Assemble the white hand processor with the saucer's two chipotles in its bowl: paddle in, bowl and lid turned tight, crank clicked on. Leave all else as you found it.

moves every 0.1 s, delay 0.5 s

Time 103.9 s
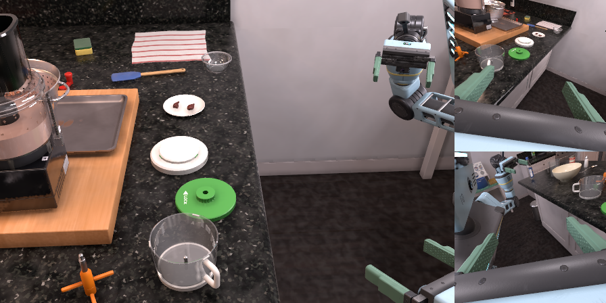C537 R606635497469524408406504533110e647692569 L563636361452526584587507548110e593698316

hold
R500497500 L500497500
R501491500e505489502 L501491500e504492497
R501483499e508480503 L502483500e507484496
R502476499500500501500e508473502 L502477499500500501500e507478496
R501473500e505471501 L500473499e506473495
R500473500e504471501 L499473500e505472495
R499477500e504475500 L500477500e504477497
R500479500e504477500 L500478500e504479498
R500479500e504477500 L500478500e504479498
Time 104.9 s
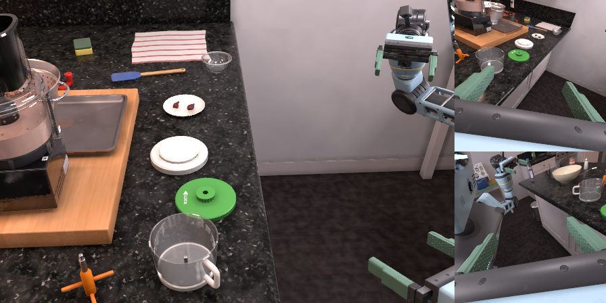C537 R606629496469524408406504533110e648687570 L564631361452526584587507548110e595694315

R500480500e504477500 L499480500e504479498
R499484501e506481500 L499484500e504483499
R498491501500500499500e507487500 L499491501500500499500e503490501
R498498501 L499498501
hold
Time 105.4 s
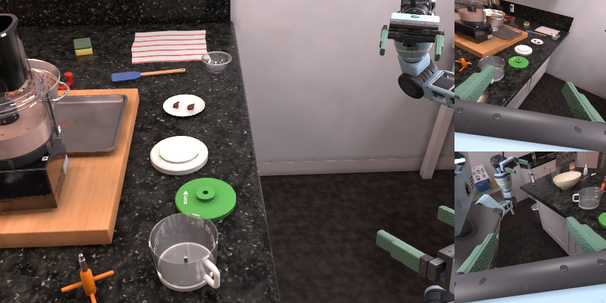C537 R606616496469524408406503533110e651673570 L564617361452526584587508548110e597680313

hold
hold
L500499500
B503499502
R500500500 B511498509
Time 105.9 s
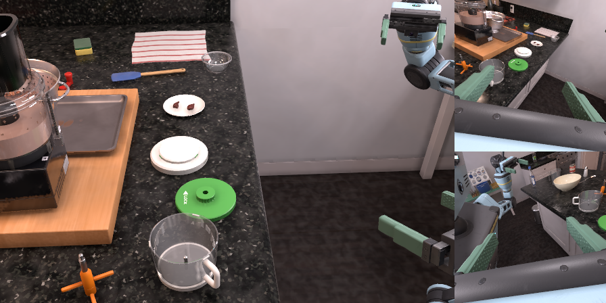C537 R606611497469524408406505533110e654665570 L563612361452526584588507548110e599673313

B522496518
B534495528
B544493536
B552492542
B559491547
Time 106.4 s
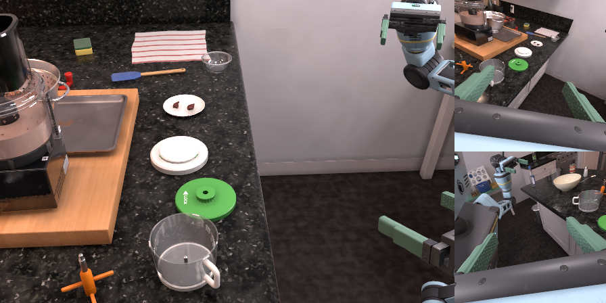C537 R605611497469524408406504533110e653665571 L563612360452526584587507548110e599673313

B563491552
B565491554
B565491553
B563491551
B558491548
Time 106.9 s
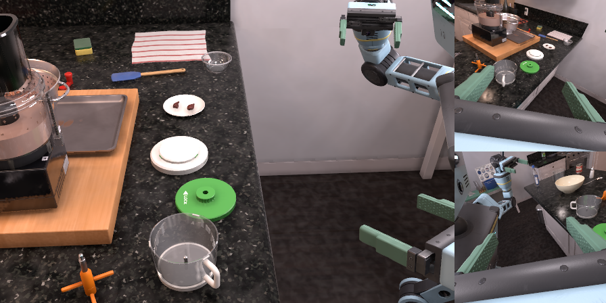C537 R579611498481524405402504521110e621665576 L554612357442526577581507559110e596673314

B551492542
B542493535
B532495527
B522496518
B510498508
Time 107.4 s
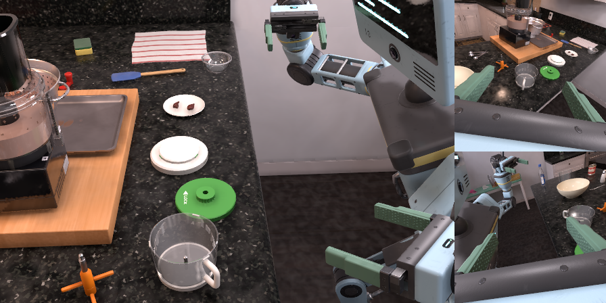C537 R536611493500524403400504501110e563665578 L539612350428526564568507573110e590673316

hold
hold
hold
hold
hold
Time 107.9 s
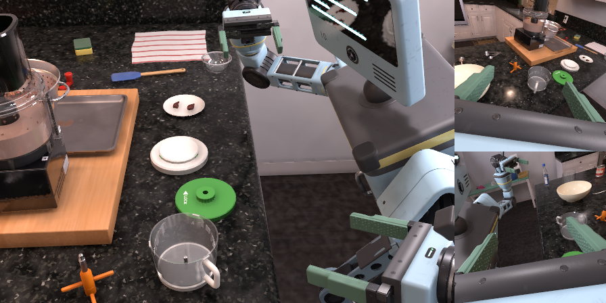C537 R514611486510524403401505491110e528665573 L532612345422526556560507580110e586673316

hold
hold
R495508492503503500460
R487516483506506499460
R481524475508509498460
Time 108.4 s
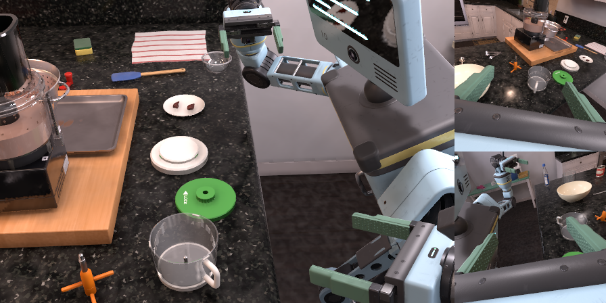C537 R515611486510524403401504491110e528665573 L533612345422526556560507580110e586673316

R478529469510512498460
R476533466512513498465
R475533466512513498500
R474533467512513498500
R475533467512513497500
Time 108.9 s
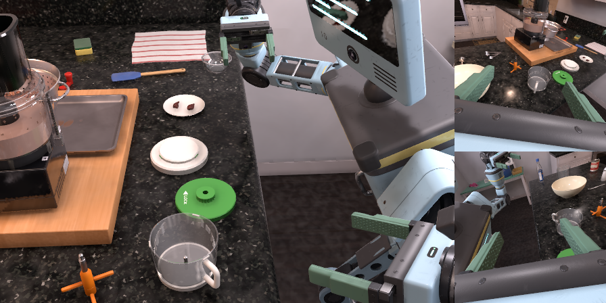C537 R511615482505529405400506497084e527664573 L533612345422526556560507580110e586673316

R475533466512514496500
R475533466512514496500
R475534466511513496500
R475534467511513495500
R476533467511514494500
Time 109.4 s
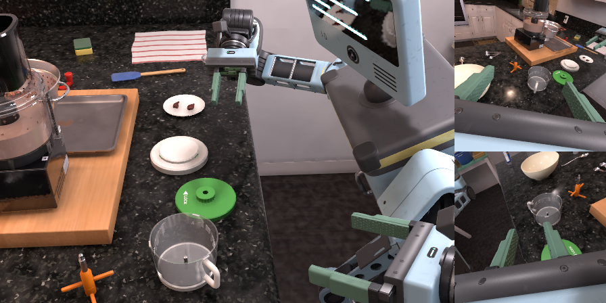C537 R498633464485550415403508521042e521660566 L533612345422526556560507580110e586673316

R477532467511514493500
R477532467510513493500
R478530469510512494500
R482525475508510495500
R488518482506508497500
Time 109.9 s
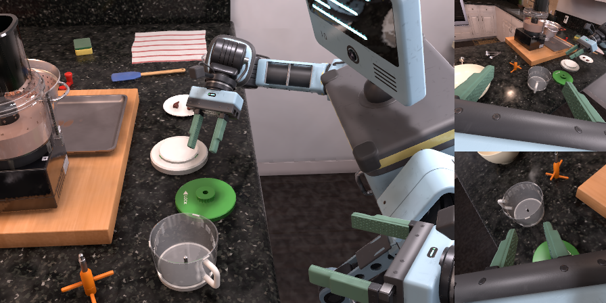C537 R485651446472568433412509546042e513655549 L533612345422526556560507580110e586673316

R494509491
R498502497
hold
hold
R495507495
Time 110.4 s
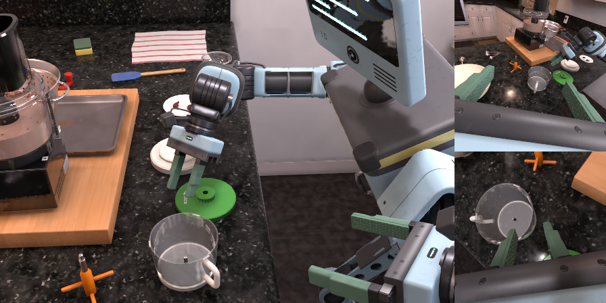C537 R474667431469582452424509565042e508652527 L533612345422526556560507580110e586673316

R489514490
R487520487
R487521486499501500500
R489522486
R491521488
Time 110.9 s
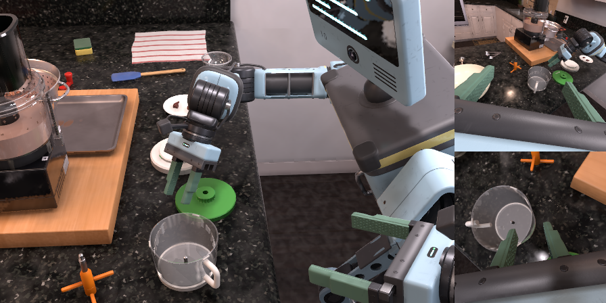C537 R473668429468583454426508567042e508652524 L533612345422526556560507580110e586673316

R493519489
R494516491
R496509494
hold
hold
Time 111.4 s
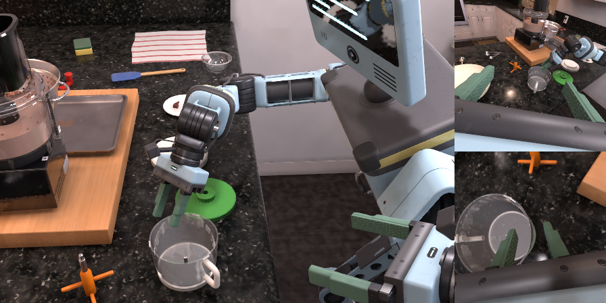C537 R466678423468583454427509567042e508656518 L533612345422526556560507580110e586673316

R501500501500499500460
R500500501500500500460
R500500500500500500460
R500500500500500500472
hold
